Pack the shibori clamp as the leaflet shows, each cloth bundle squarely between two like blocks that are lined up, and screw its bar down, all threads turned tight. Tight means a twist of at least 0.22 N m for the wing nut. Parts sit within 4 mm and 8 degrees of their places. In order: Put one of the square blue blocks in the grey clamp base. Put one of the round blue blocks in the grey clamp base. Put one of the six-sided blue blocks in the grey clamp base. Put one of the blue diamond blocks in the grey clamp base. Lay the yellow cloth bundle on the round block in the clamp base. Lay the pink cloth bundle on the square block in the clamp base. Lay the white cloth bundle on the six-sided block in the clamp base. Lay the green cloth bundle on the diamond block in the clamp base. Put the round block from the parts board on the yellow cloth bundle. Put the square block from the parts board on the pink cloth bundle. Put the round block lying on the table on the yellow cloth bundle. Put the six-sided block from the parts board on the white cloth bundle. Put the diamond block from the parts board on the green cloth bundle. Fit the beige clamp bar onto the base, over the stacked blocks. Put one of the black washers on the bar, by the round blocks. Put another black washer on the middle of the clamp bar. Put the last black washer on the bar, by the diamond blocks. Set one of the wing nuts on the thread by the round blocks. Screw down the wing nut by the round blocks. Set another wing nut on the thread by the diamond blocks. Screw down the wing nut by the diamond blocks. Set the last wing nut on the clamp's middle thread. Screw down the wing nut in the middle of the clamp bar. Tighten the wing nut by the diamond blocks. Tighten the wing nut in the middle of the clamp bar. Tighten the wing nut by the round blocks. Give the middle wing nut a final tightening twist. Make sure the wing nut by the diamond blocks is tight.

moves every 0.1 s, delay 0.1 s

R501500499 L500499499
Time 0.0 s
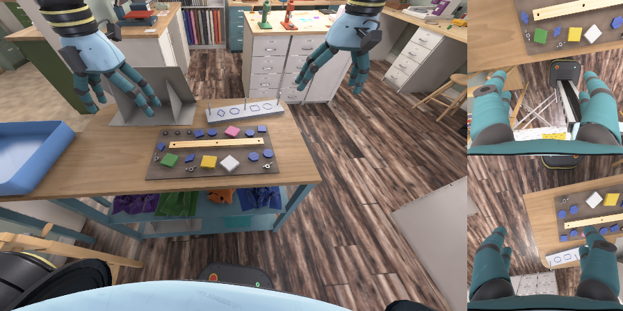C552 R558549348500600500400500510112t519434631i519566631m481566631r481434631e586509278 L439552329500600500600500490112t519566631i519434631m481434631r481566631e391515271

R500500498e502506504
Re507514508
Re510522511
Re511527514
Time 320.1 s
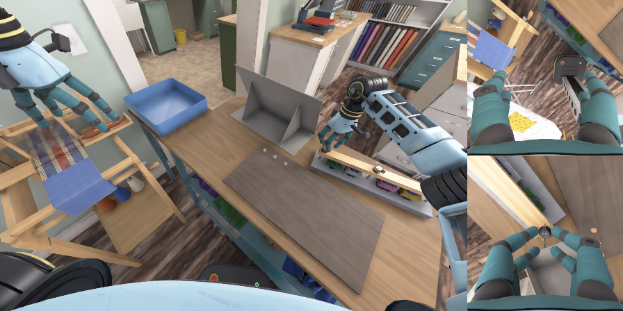C552 R592613357500600500405500468018t519483631i519517631m481517631r481483631e604564282 L419553318500600500600500490112t519566631i519434631m481434631r481566631e379532261

R500515499
R500514499t500505500i500496500m500496500r500505500
R500510499
Rt500505500i500496500m500496500
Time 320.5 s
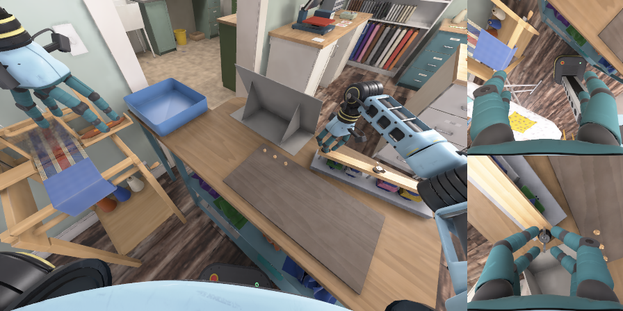C552 R591617357500600500405500468016t519484631i519516631m481516631r481484631e603565281 L419553318500600500600500490112t519566631i519434631m481434631r481566631e379532261

R501502499t500505500i500496500m500496500r500505500
Rt500505500i500496500m500496500r500505500
Rt500505500i500496500m500496500r500505500
R500500499t500500499i500496500m500495500r500505500
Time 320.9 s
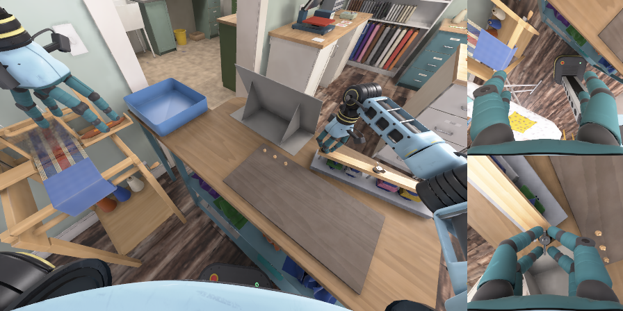C552 R592618357500600500405500468004t519491631i519511631m481511631r481490631e603566281 L419553318500600500600500490112t519566631i519434631m481434631r481566631e379532261

Ri500496500r500499500
R499500499500501500500t500505498i500495498m500495498r500506497
R500500499500508500500t500515493i500482490m500482490r500520489
R500501499500516500500t500523488i500471481m500471481r500533479
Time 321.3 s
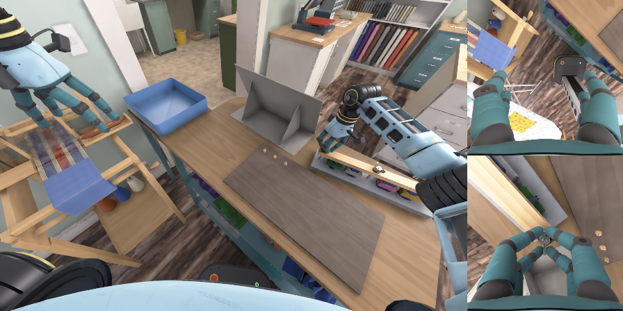C552 R592618358500600500405500468001t519491631i519508631m481508631r481491631e603566282 L419553318500600500600500490112t519566631i519434631m481434631r481566631e379532261

R500500499500522501500t500525485i500468477m500468476r500534475
R499500498500524500500i500470479m500466476r500532478
R499500498500519500500i500472480m500465475r500529479
Ri500473481r500527481
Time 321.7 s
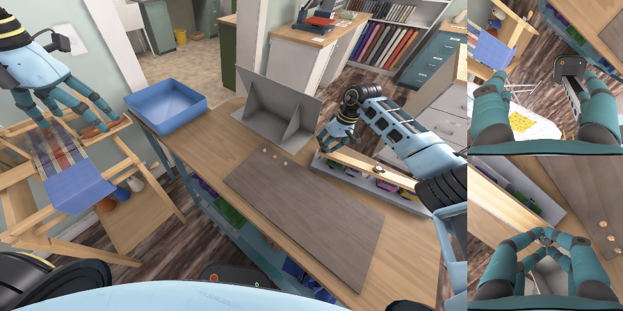C552 R592619358500600500401500489000t518490631i519504629m481511631r481497629e603566282 L419553318500600500600500490112t519566631i519434631m481434631r481566631e379532261

hold
Ri500475482m500462474r500525482
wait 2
R499500499500507500500
R499500499500511500500
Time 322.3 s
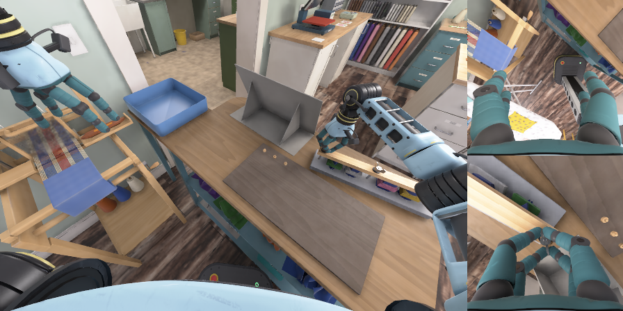C552 R592619357500600500400500494000t517489631i519503629m481512632r481498629e603566281 L419553318500600500600500490112t519566631i519434631m481434631r481566631e379532261

Ri500476483m500462473r500524483
hold
Ri500478484
hold
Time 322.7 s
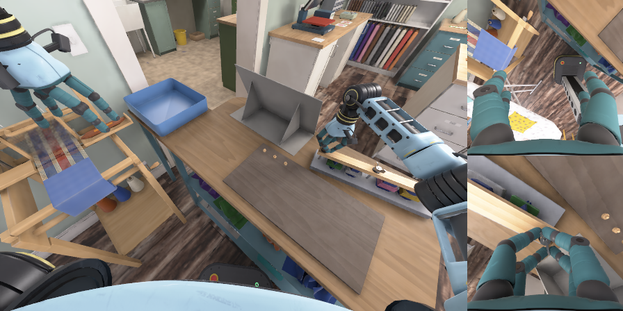C552 R592619358500600500400500500000t517489631i519502629m481513632r481499629e603566282 L419553318500600500600500490112t519566631i519434631m481434631r481566631e379532262

Rm499460472r499522484
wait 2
R499500499501508501500
R499500499501511501500t502529484i499478485m499460472r499522485
R499501499500511500500
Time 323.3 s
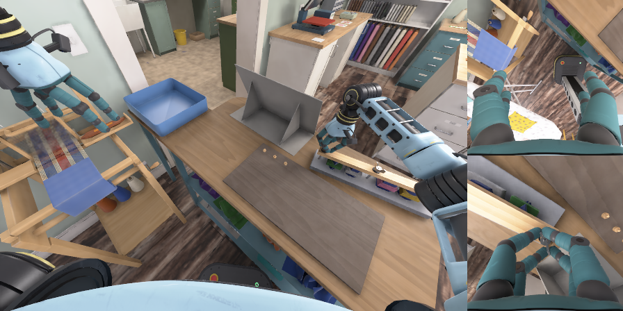C552 R592619358500600500400500501000t517488631i519502629m481513632r481499629e603566282 L419553318500600500600500490112t519566631i519434631m481434631r481566631e379532262

R499501499500509500500i499479486m499459471r499521485
Rt503530483i499480486m499459471r499520486
Ri499481487m499459471r499520487
Ri499481487m499459470r499519486
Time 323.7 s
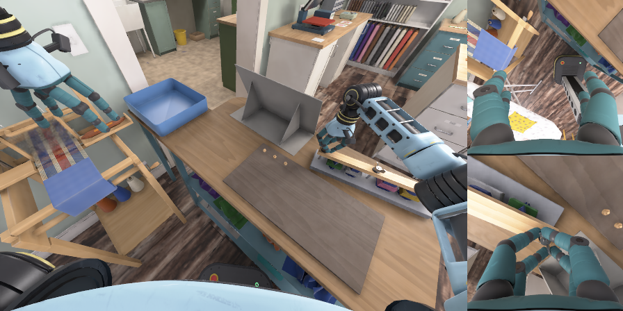C552 R592618358500600500400500507000t517488632i519501628m481514632r481500629e603566282 L419553318500600500600500490112t519566631i519434631m481434631r481566631e379532262

Ri499481487m499458470r499519487
Rt502516493i499490494m499476488r499510494
R499500499t499500500i500499500m500500501r500500499
R499500499500496500500t500498500i500502500m500502500r500498500
R499499499500482500500t500496500i500504500m500504500r500496500
R499499499500475500500t501492499i500514501m500509499r500485501
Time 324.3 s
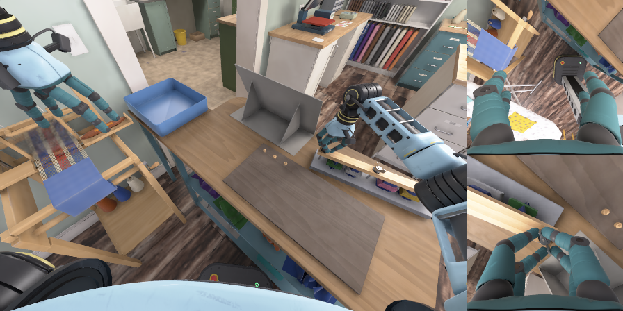C552 R592618357500600500400500505002t516485632i519503629m481516633r481497629e603566282 L419553318500600500600500490112t519566631i519434631m481434631r481566631e379532262

R500499499500480500500t502492499i500518501m500507499r500482501
Rt502497499i500514502m500502499r500483501
Rr500492500
Rt501502500r500498501
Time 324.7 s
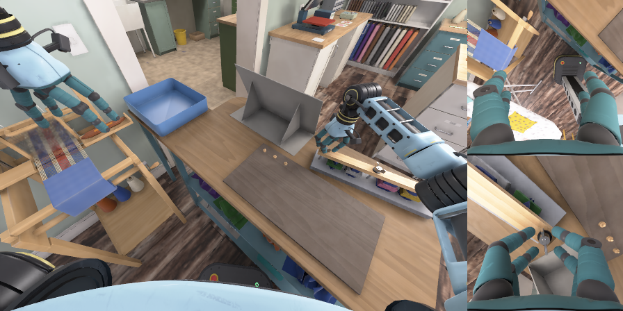C552 R592618357500600500401500485024t518478631i519517630m481522632r481482630e603566282 L419553318500600500600500490112t519566631i519434631m481434631r481566631e379532261

hold
R500498499t500501500m500499500
R500489499r500501500
R500479498t500499500i500501500m500501500r500499500
R499471496m500501500
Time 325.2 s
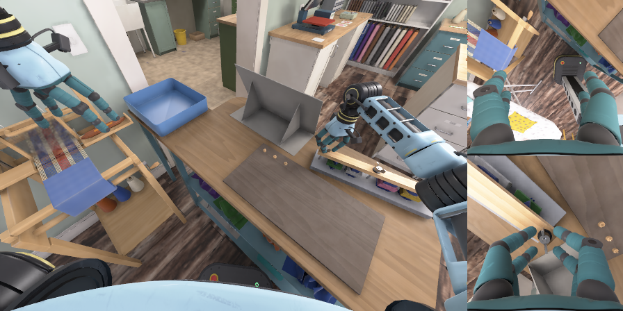C552 R591617358500600500401500484024t519480631i519520631m481521631r481480631e603566282 L419553318500600500600500490112t519566631i519434631m481434631r481566631e379532261

R497468493i500501500r500499500
R489468482
R482470470t500494500i500506500m500505500r500494500
R477474460500500501500t500483500i500517500m500517500r500483500
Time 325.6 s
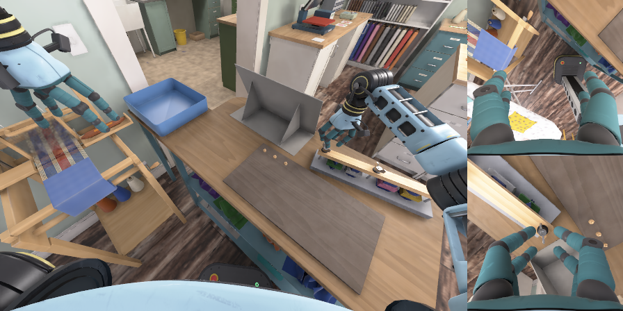C552 R590607355501600500401501484026t519479631i519521631m481522631r481479631e605563281 L419553318500600500600500490112t519566631i519434631m481434631r481566631e379532261

R475477456m500516500
R477481460
R481486466
R488491478
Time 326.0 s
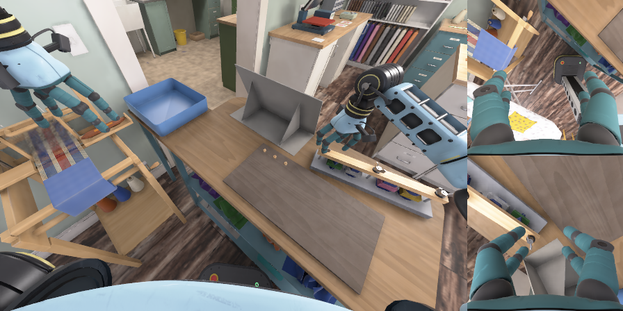C552 R583600344500600501401501484056t519463631i519536631m481536631r481464631e612562274 L419553318500600500600500490112t519566631i519434631m481434631r481566631e379532262

hold
hold
R499500497
hold
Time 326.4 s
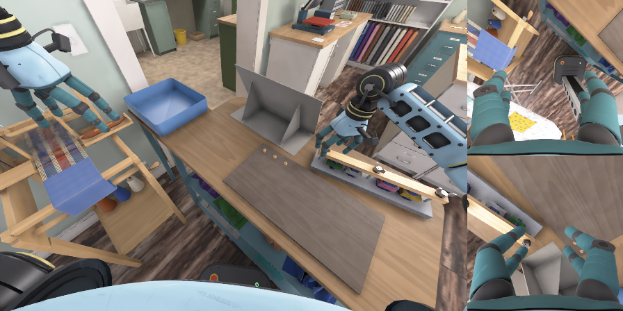C552 R580598338500600500401500484059t519462631i519537631m481538631r481462631e614562272 L419553318500600500600500490112t519566631i519434631m481434631r481566631e379532262

hold
hold
hold
hold
hold
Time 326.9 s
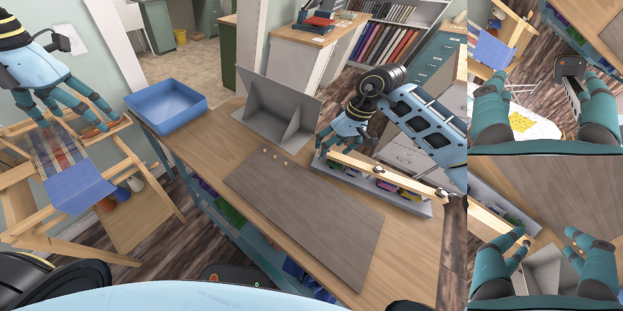C552 R580598338500600500401500484059t519462631i519537631m481538631r481462631e614562272 L419553318500600500600500490112t519566631i519434631m481434631r481566631e379532262

hold
hold
hold
hold
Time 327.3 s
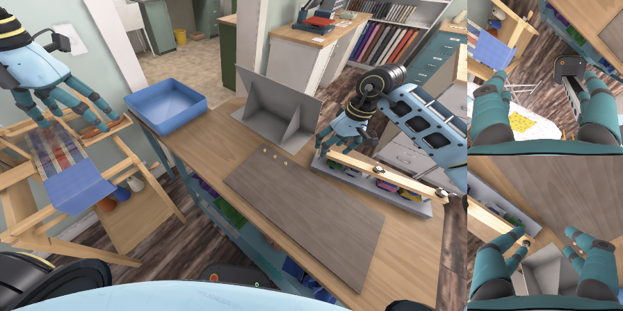C552 R580598338500600500401500484059t519462631i519537631m481538631r481462631e614562272 L419553318500600500600500490112t519566631i519434631m481434631r481566631e379532262

done
